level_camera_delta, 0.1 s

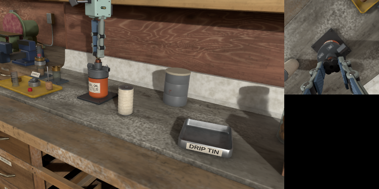R -155 156 864, 0 100 0, -55 0 84, 32. Base. Camera 342, 2 35 94, 100 -6 0

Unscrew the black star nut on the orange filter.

R500497500499518500516
